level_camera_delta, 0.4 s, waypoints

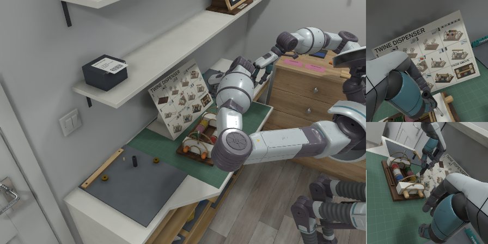R 401 821 1366, -17 98 -6, -93 -18 -31, 28, tips 21 34 153, 30 82 155, 6 82 154. L 170 817 1225, 6 99 16, 88 2 -47, 4, tips 21 -41 153, 24 -75 155, 9 -56 79. Base. Camera 1034, 0 63 78, 100 1 0

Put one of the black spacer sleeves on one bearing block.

R500500500500500500499t500500500i500501500m500500501 L500508502500500501496t502491498i501509497m500500500 B500501500
